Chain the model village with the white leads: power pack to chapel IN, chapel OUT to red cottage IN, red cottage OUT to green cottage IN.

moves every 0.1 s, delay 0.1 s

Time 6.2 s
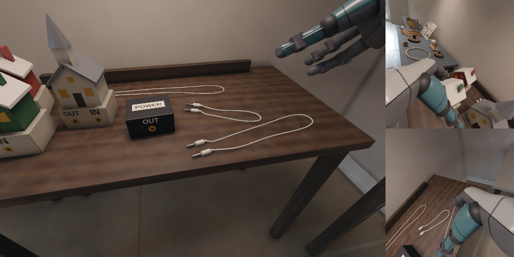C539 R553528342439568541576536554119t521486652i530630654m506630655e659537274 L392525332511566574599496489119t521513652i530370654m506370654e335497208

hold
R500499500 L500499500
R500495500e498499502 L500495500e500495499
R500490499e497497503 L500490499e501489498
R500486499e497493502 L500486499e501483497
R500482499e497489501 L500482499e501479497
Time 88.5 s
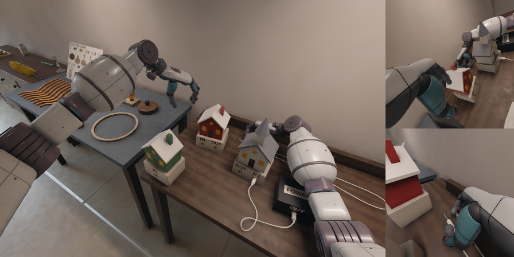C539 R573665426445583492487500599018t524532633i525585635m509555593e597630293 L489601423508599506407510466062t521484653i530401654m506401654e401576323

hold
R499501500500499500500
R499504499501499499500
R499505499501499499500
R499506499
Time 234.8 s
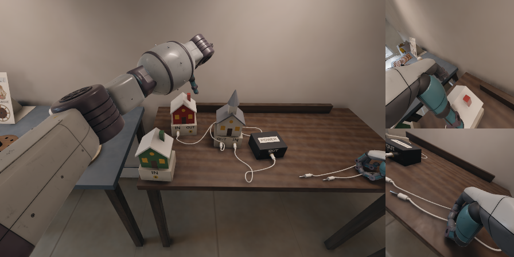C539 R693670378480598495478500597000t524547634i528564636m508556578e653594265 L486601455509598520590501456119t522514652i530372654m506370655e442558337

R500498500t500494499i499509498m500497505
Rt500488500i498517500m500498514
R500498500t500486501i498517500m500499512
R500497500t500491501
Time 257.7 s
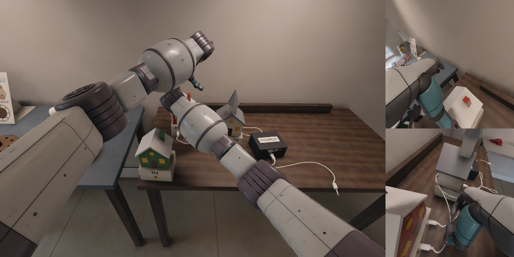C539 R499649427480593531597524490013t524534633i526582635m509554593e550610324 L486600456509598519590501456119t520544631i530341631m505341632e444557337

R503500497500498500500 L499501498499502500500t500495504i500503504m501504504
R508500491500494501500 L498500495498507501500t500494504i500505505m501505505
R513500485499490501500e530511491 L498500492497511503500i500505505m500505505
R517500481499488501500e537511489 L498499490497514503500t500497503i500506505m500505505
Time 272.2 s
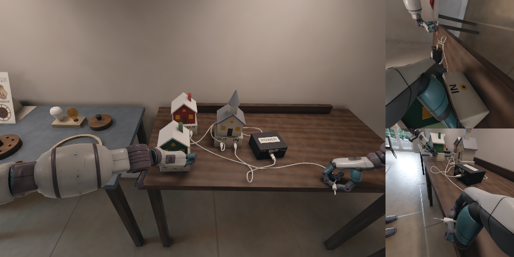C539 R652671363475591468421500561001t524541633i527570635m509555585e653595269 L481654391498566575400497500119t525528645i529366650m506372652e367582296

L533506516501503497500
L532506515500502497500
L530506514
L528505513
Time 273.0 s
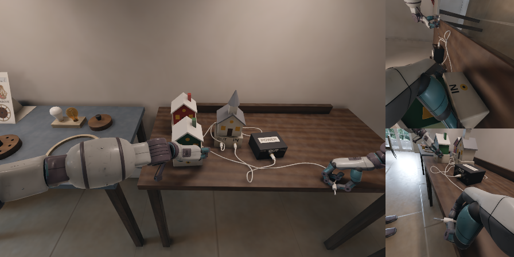C539 R652671363475591468421500561001t524541633i527570635m509555585e653595269 L495654399496566575400497498119t525529645i529366650m506372652e379586305

hold
hold
hold
hold
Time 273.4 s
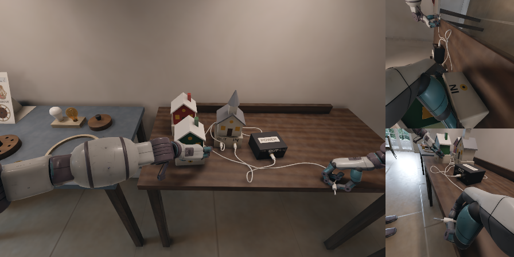C539 R652672363475591468421500561001t524541633i527570635m509555585e652595269 L498654400496566575400498497119t524528645i529366650m506372652e380587306

Lt503474508i500516505m500502500
L508504501t498492503i500506502m500501500
L507504500t500501499i500501500m500501500
L506503499t500501499i500501500m500500499
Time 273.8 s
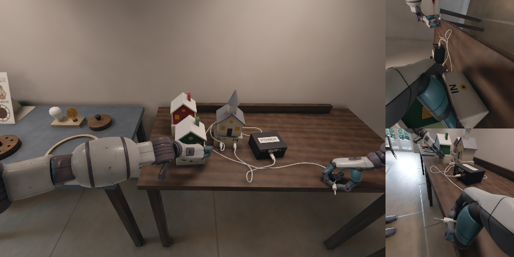C539 R652672363475591468421500561001t524541633i527570635m509555585e652595269 L498654400496566575400498497119t524528645i529364649m506371652e380587306

L506501497t500501499i501500500m500499499
L506497494i500499499m500498499
L506492489t501502498i500497498m500496498
L504487484t500504496i500493495m500489495
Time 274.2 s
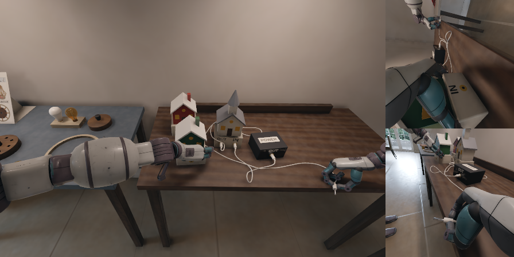C539 R652672363475591468421500561001t524541633i527570635m509555585e652595268 L499654398499566575400499499119t524531643i529364649m505370651e379587305

L503484480t500507495i501489493m500484492
L500483480t497505496i501489493m500484492
L499484482t498502499i501492495e491494495
L499487485t498499500i500496497m500495497e493494497
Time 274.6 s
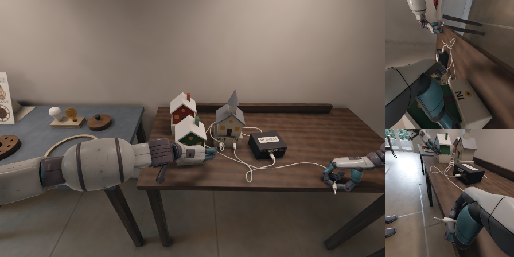C539 R652672363475591468421500561001t524541633i527570635m509555585e652595268 L500647391500566575400500500119t523537638i530353642m505355643e375586302

L501493491m501498499e496497499
Le499500500
Lt500499501
Lm500499500
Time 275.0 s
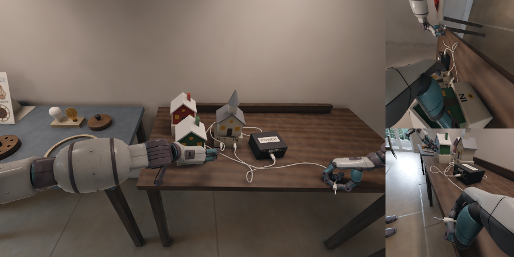C539 R652672363475591468421500561001t524541633i527570635m509555585e652595268 L500643387500566575400500500119t521536638i530349639m506350641e373584301

Rt500503499i500497499
Rm500500499
Rt500504499m500500498 L500501499
Rm500500497
Ri501496499
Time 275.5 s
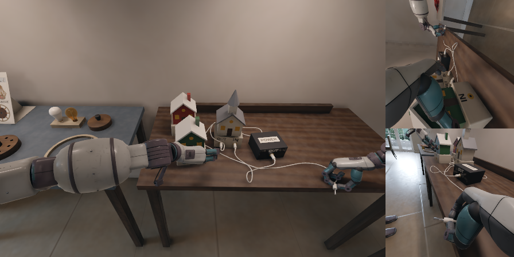C539 R652672363475591468421500561001t524541633i527570635m509555583e652595268 L500643387500566575400500500119t521536639i530349639m506349641e373584301

hold
Ri501496498
hold
Li500501501
Lt500495503i500505505m500503502
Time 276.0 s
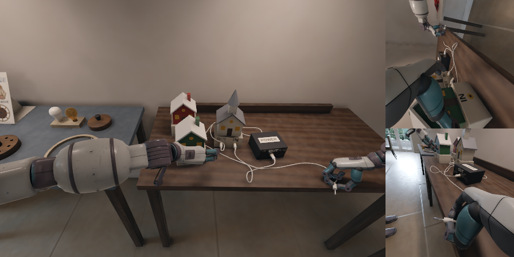C539 R652672363475591468421500561001t524541633i528569635m509555582e652595268 L500643387500566575400500500119t521536639i530349639m506349641e373584301

Lt500488508i500507508m500510507
Lt500482511i500517512m500514511
Lt501483509i500512508m500516511
Lt504489506i500514507m500513508
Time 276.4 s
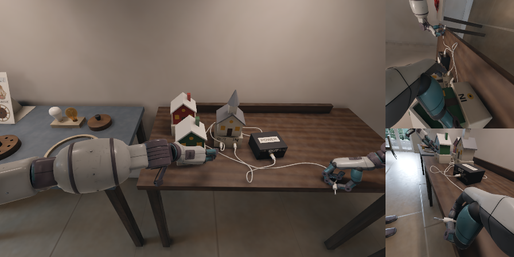C539 R652672363475591468421500561001t524541633i528569635m509555582e652595268 L500643387500566575400500500119t521526646i530356647m506357647e373584301

Lt500494502
hold
hold
hold
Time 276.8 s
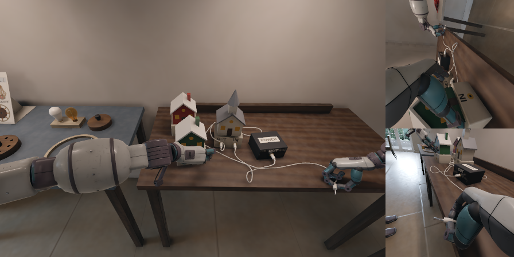C539 R652672363475591468421500561001t524541633i528569635m509555582e652595268 L500643386500566575400500500119t522514652i530370653m506370655e373584301

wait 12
R500497500t501509496i501493496 L500500499t500491501i500507501m500503499
R500491500t502515493i503487493m500500501 L500498498t500487501i500511501m500507499
R499482501500501500500t502517491i503485491m500501499 L500497497t500486501i500512501m500510500
R496477501499502499500t501513494i501488494m500501497 L500496497t499488500i500511500m500511500
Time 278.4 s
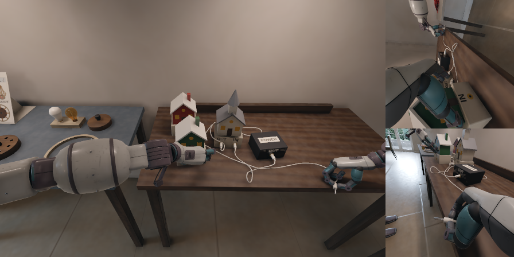C539 R652670363475591467421500561000t525542633i529569635m509555582e652594267 L500643386500566575400500500111t522506653i530377654m506373654e373584301

R488479504498507498500t501509496i498492496 L499495495t499489500i500510500m500511500
R479484508497512497500 L499494495t500489500i500511500m500511500
R472487510496515496500i502491495 L500493494t500489500i500511500m500511500
R468489511495517495500t502511495i502489494 L500491493t500488500i500511500m499511500
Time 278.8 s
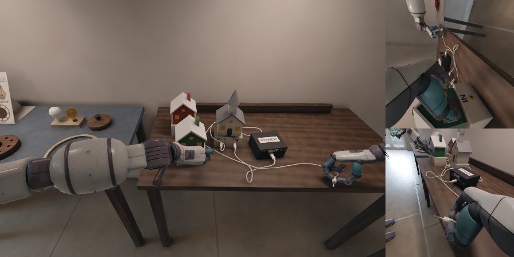C539 R647662365475591467427505569000t524542633i528569636m509556579e656590262 L499641384500566575400500500083t521492653i530390655m506387654e372583300

R468490511495518495500t502513493i502487492 L500490493499500501500t500490500i500511500m499511500
R467491511495518496500t502515492i502485491e508487492 L500488493498500501500t500498500i500505500m500511500
R467492510495518497500t502517491i503484490 L500486494497501501500t500499500i500505500m500505500
R467493509495518497500t503519490i504482488 L499485494496501501500t500498500m500505500
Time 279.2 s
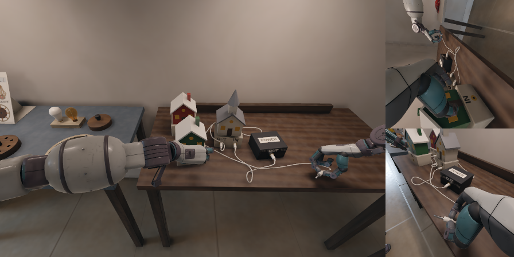C539 R635658369474591467445514582000t525542633i527569635m509556579e660585258 L500637382499567574400499500060t521481653i529402655m505399654e371581301

R468494507495518498500 L499484496494501501500m500503500
R468495506495518498500t503520490i502481488 L500485498493502501500i500502500m500502500
R468496506494518498500 L500485502492502502500t501490499i500508499m500504499
R468497506495518499500 L500487504492502502500t500499500i500501500m500501500
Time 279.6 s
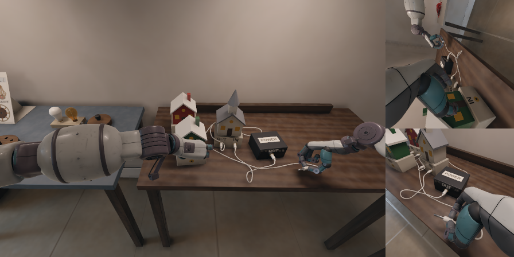C539 R619655372468589467472525593000t525543633i527569635m509556579e662582257 L499630379500572569400498503053t521479653i529406655m506405654e370572304

R467498505495519499500 L500488505492502502500i500498500
R467499503495519499500 L500488505492502502500e506470512
R466499503496518500500 L499487506492502502500
R465500502497518500500 L500487507492502502500
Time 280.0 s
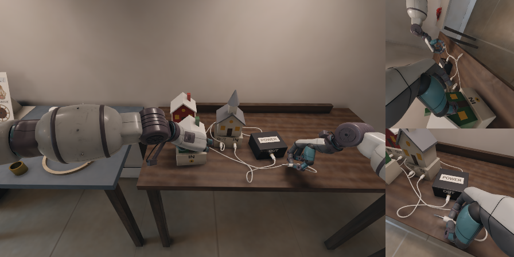C539 R605654374462587469499533594000t525543633i527569636m509556579e661583258 L499625380500580561400495506050t521477653i529406654m506406654e372560309

R464502501496519500500 L499489508492502502500
R463502501496519500500 L500487509492503502500
R462502501497519501500 L500487509492503501500
R461504500497519501500 L499488510492503501500
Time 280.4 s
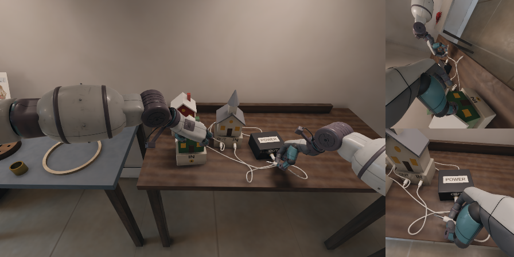C539 R589654376454586476524538589000t525543633i527569636m509556579e658588261 L499620383500586551401493510051t521478653i529406654m506406654e375551313

R459504499498519500500 L498488512493504502500e510489508
R458504498498519500500 L499487513493504502500
R457504497498519500500 L500487514493504501500
R456505496498519500500e476528516 L499490514493504501500
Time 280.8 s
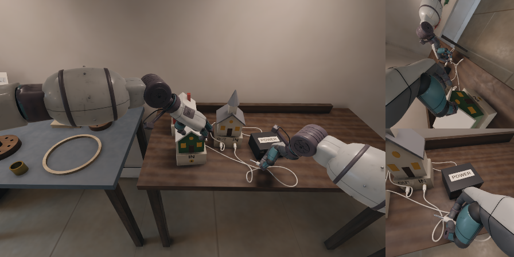C539 R571655376448585488548541578000t525543633i527569636m509556579e651598265 L499614388500591542402493517051t521478653i529406654m506406654e379546316

R454504496498519500500e472529517 L499491515494505501500
R454504496498519500500e467531518 L499491515494505501500
R453504495498518499500 L499492514494506500500
R452504493498518499500 L499494513495506500500
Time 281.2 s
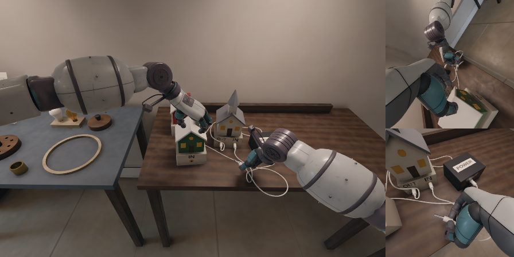C539 R552657375446584501568543560000t525543633i527569636m509556579e640610272 L499610393502595533403494524051t521478653i529406654m506406654e384547320

R451503493499519499500 L498495514496506500500
R450502493499519499500e452530520 L499495514496506500500
R449502492499519499500e448528520 L498500512496505500500
R449502492498519499500e445527519 L499503511497505500500
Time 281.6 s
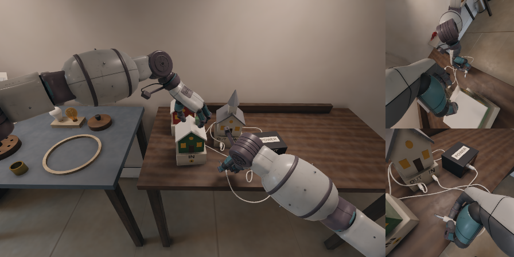C539 R532658373449585514582543538000t525543633i527569636m509556579e621624280 L498608399506597525406497534051t521478653i529406654m506406654e390549323

R449502491498518499500e441525518 L499507510497504500500
R449503491498518499500e440522515 L500511507497504500500
R453507495499517499500e443518512 L499513505
R460511500499514499500e450513509 L499511503500501500500
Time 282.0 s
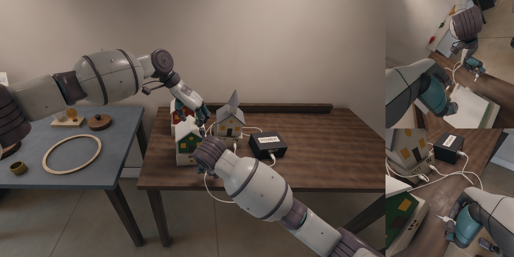C539 R511659369455586526590543513000t525543633i527569636m509556579e596635287 L498611402508598520409499541051t521478653i529406654m506406654e396552326

R474518506499509499500t502518491e467508505 L500512501
R488519510499504500500t502516493i504483490m500500499e483504503 L501510500
R497513508t501513495i503486492e495501501 L501506500
Rt501515493i503484490
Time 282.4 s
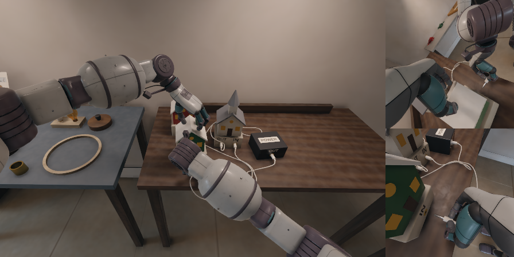C539 R500665372461586532591542499000t525543633i527569636m509556579e581638290 L498615403508598519409499541051t521478653i529406654m506406654e398554326

Rt501514493i503485490
Rt501510495i501488493m500501499
Rt501509496i500490494m500501500
hold
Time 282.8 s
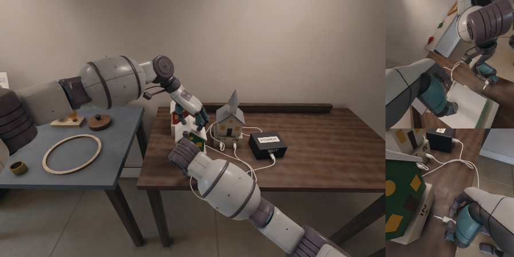C539 R499667372460586531591542499000t524543634i529569636m509556578e581638290 L498616403508598520409499541051t521478653i529406654m506406654e397555326

Rm500500501 L500499501
R500499500
hold
hold
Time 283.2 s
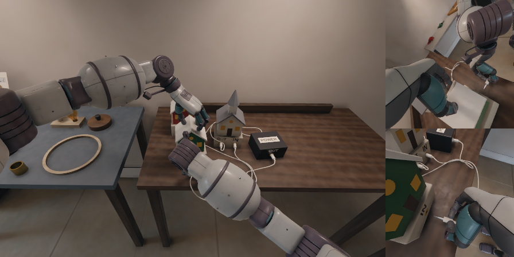C539 R499667372460586531591542499000t524542634i528569636m509556578e581638290 L498616403508598520409499541051t521478653i529406654m506406654e397554326

hold
hold
hold
hold
R501500502499500500500
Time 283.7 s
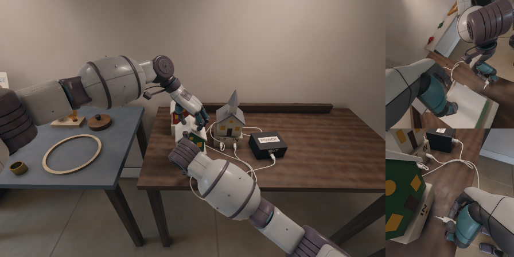C539 R499667372460586531591542499000t524542634i528569636m509556578e581638290 L498616403508598520409499541051t521478653i529406654m506406654e397554326

R503499504497500500500 L500500499500501500500
R504499505496500499500
R504499505496500499500 L500501499
R502499505 L501502499
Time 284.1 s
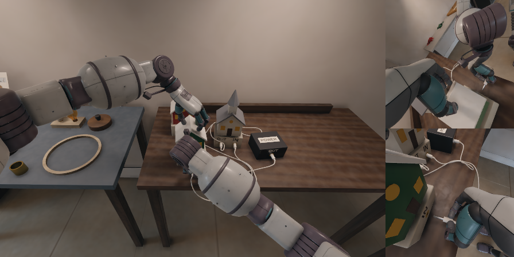C539 R500666374461588528591541498000t524542634i528569636m509556578e580638291 L498616403508598520409499542051t521478653i529406654m506406654e397555326

R500499506 L501502499
R499500506 L501502498
R499500506 L500502498
R499500506 L500503499
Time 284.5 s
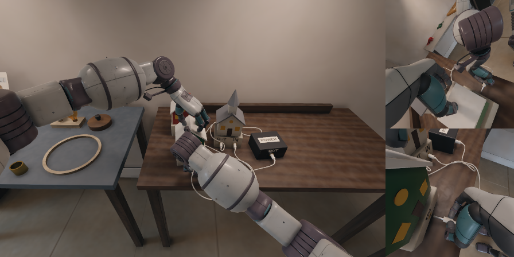C539 R501666376461588526591541497000t524542634i528569636m509556578e579637293 L498617403508598519409499542051t521478653i529406654m506406654e397555326

R499500506 L500503500
R500500505
R500499505 Lt500501500
R500499506
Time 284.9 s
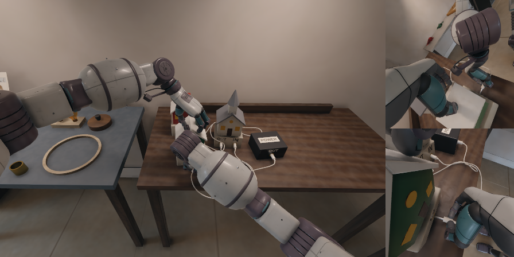C539 R500666378461588526591541497000t524542634i528569636m509556578e578636294 L498617402508598519409499542051t521478653i529406654m506406654e397556326

R500500506
R500501505
R500500503
hold
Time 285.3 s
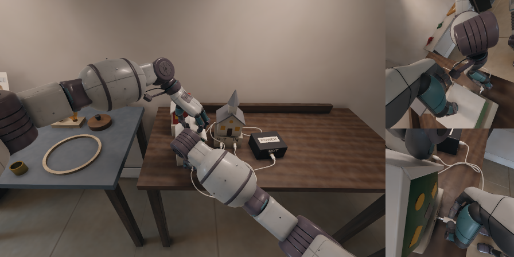C539 R500666380461588526591541497000t524542634i528569636m509556578e577636295 L498617402508598519409499542052t521478653i529406654m506406654e397556326

Rt503511495i502488492
Rt503509496i501489493
Rt503510496 L500502500499500499500t500497500i500502500m500502500
R500500502i500488493 L500506500t500498500i500501500m500501500
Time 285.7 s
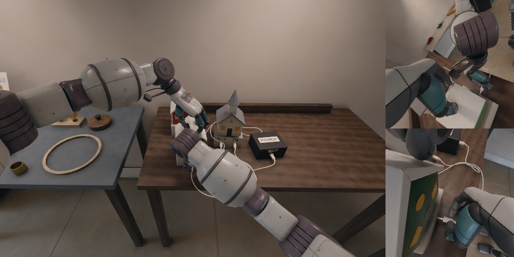C539 R500666381461588527591541497000t524542634i529569636m509556578e577636295 L498617402508598519409499542052t521478653i529406654m506406654e397556326

R500501502500501500500t503512495 L500510500t500494500i500503500m500501500e501503500
R500501503t503514494i503486492 L501514500e502504500
R500501504t503516493i503485490 L501519500e502508500
R500501505500501500500t504517492i504483489 L501523501499501500500
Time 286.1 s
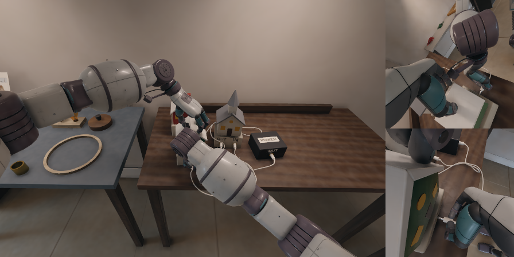C539 R500666382461588527591541497000t524542634i528569636m509556578e577636297 L498619404509598520409500542051t519478653i529406654m506408654e397556327

R500501509t503519490i503481487 L501525501
R499500516t504519490e497496509
R499500522e496493512 L500523502
R499499524t504520490i504480486e494493513
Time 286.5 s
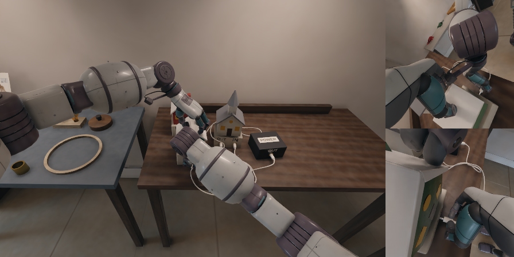C539 R500667386461588527591541496000t524543633i528569636m509556578e576635299 L498619404508597521409499541055t517481653i528404654m506408654e397557328

R500499524t504520489i504480487e494494512
R499500518e496496508
hold
hold
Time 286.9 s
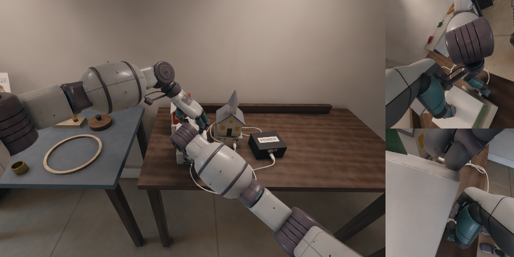C539 R499666390462588528591541496000t522543633i527569636m509556578e575633302 L498619404508597521409499541056t514482653i527404655m506408654e397557327

hold
R501500507
R501500504
R501500502
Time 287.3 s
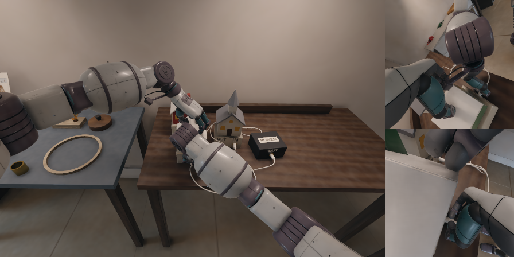C539 R499666390462588528591541496000t522543633i527569636m509556578e574633301 L498619404509597521409499541056t513482652i527403655m506408654e397557327

R501500501
R501500500
R501500500
hold
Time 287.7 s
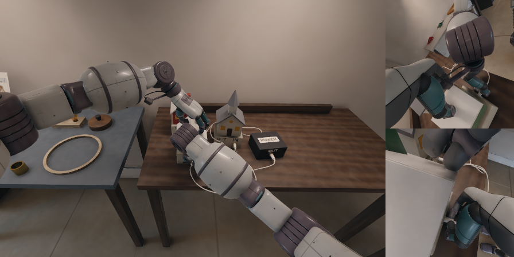C539 R499666389462588528591541496000t523543633i527569637m509556578e575633300 L499619403509597521409499541056t513482652i528403655m506408654e397557327

hold
hold
R501500501t502515492i503485490 L499513501t506493500i501505500
R501500500t501505498i501494497 L499507501t502498500i500502500
R501500500t500499500i499500500 L499503501t500501500i500501500
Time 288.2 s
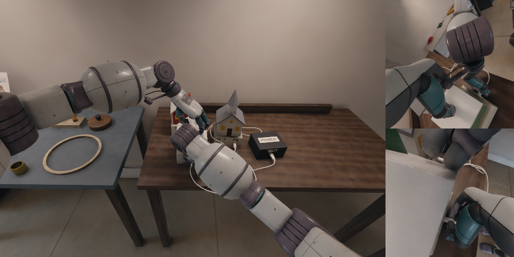C539 R500666388461588528591541496000t523543633i529569636m509556578e575633300 L498619403509598520409499542055t513480652i528402655m506408654e397557326

R500500500i498501500 L500499500t500502500i500499500m500499500
R500500499t500499500i499502500 L500494500t500503500m500498500
R500501497 L500489500i500498500e501492500
R500500494t500497500i500503500 L500485500t503502501i501498500m500495500e500489500
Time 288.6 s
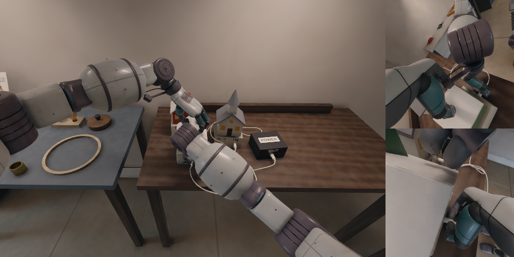C539 R500665387461588528591541496002t523541634i527570637m509556578e575633299 L498617402509598519409500542058t513482652i528401655m506406654e397556326

R500499492t500494499i499508499m500499504 L500483500t505501501i501499500m500495500e500490500
R500495492t501491500i499513498m500499507 L500481500t506500501i502500500e500491501
R501491493t501493501i499510499m500500507 L500479501t505500500m500498500e500489501
R501487492t501497500i500505499m500500507e504497501 L500479501
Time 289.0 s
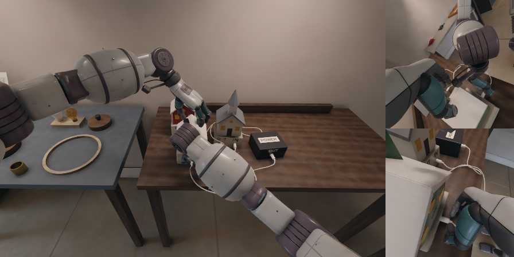C539 R500663385461588528591541496013t523534633i526580635m509555583e576634298 L498608403509598519409500543063t518484653i529400655m506401654e397551326

R501484490m500500507e512489509 L500482501t502500500
R500481488t500502499i500499500m500499506e525476520 L500486500
R502481486t500501500m500499504e531468525 L500492500
R502482487e528468523 L500496501
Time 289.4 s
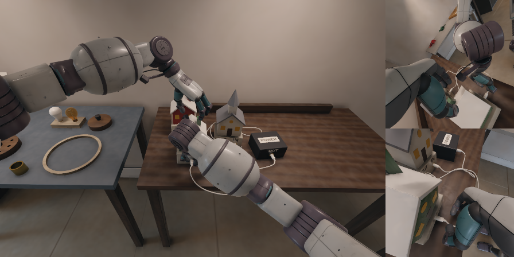C539 R500655380462588529591541496015t524534633i526583635m509555591e581629303 L498600403509598519410500543063t521484653i530400655m506401654e397547327

R502485488e522473518
R501492493e512484511
Re505494504
R500501499
